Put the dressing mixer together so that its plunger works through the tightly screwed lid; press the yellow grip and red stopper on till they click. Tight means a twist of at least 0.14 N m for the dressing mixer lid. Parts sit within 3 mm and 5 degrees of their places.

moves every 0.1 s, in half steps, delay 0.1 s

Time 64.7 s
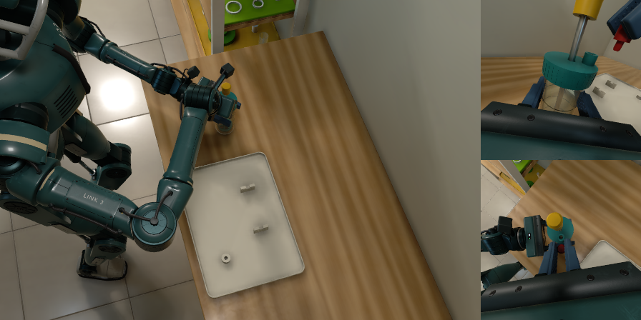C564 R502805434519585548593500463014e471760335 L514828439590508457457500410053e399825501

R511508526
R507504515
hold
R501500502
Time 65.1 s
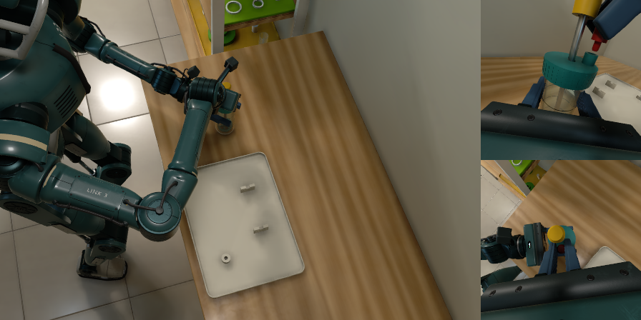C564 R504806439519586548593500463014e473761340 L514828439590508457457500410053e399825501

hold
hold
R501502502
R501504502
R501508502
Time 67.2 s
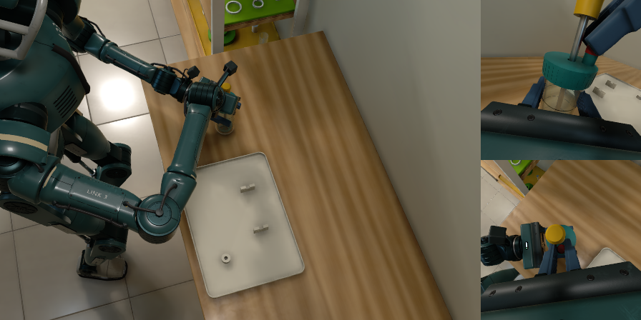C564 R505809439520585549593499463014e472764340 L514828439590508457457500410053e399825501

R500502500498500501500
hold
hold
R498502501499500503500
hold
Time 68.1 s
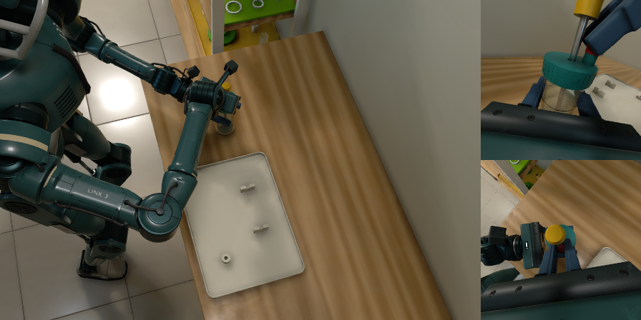C564 R504809439520585548593500463014e473763341 L514828439590508457457500410053e399825501

R500494500
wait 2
R500498500
R500502500500500500514 L503502501500500500531
hold
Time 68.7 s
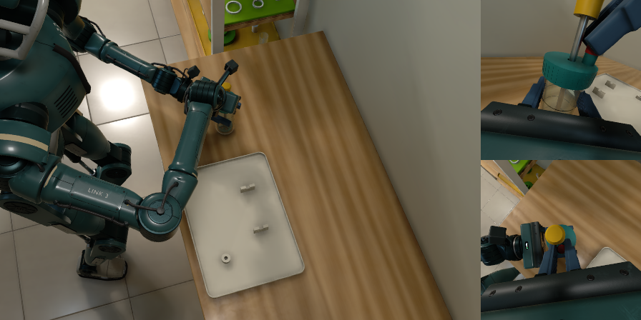C564 R505809439520586548593500463014e473763341 L514828439590508457457499410053e399825501

hold
hold
hold
R500500500
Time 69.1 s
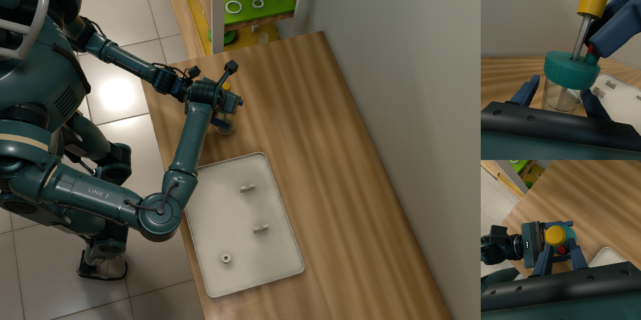C564 R504810439519586548593500463028e473763341 L514828439590508457457500410080e400825501

R499500498 L496500502
R493496485 L484500507
R490490467 L467500515
R496482443 L443496525
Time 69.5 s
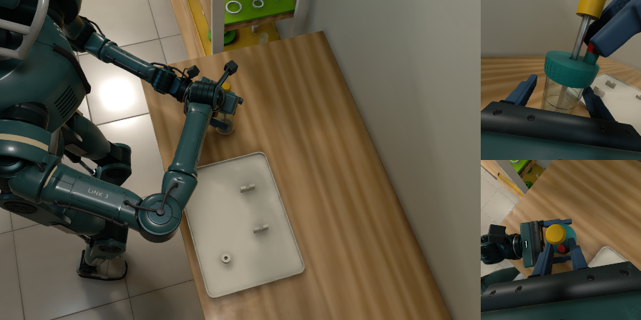C564 R504810438519586548593500463028e472763340 L513828440590508457457499410084e398825502

R506474425 L423494534
R513470417 L417482540
R515470421 L422472537
R512478440 L442472528
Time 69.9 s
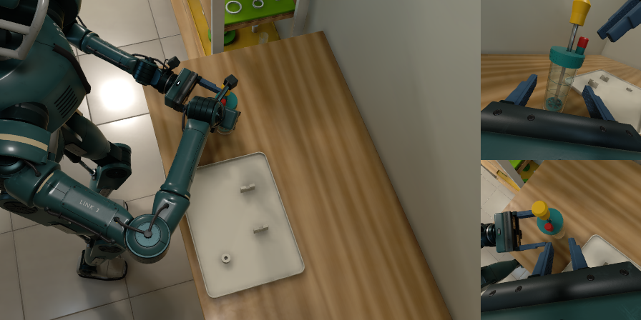C564 R505804424520585548593500463028e467761327 L498826446590508457457500410084e383821508

R509488461 L464480516
R505494482 L484488509
R504498494
L500500500
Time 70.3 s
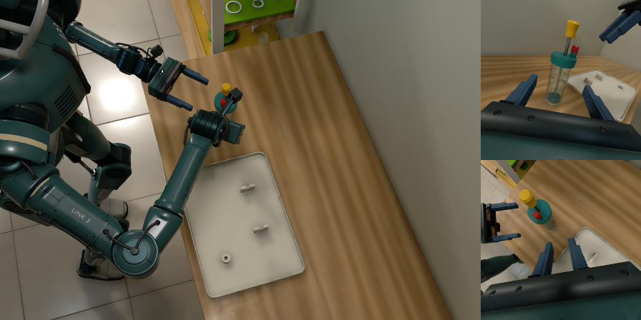C564 R506801414520585548593500463028e464759321 L489822451590508457457500410084e374816512

hold
hold
hold
hold
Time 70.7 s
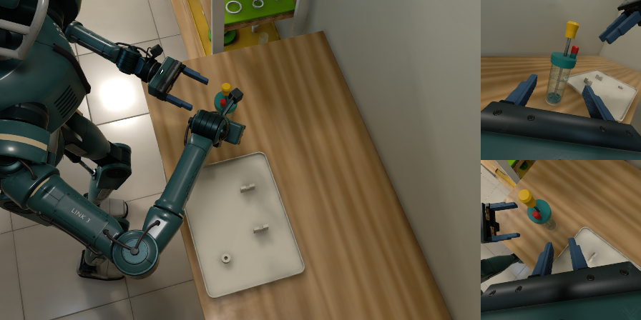C564 R507801414520586548593500463028e464759321 L489822451590508457457500410084e374816512

hold
hold
hold
hold
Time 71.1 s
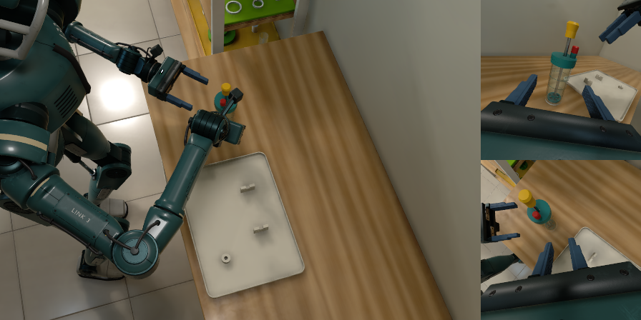C564 R507801414520586548593500463028e464759321 L489822451590508457457500410084e374816512

done
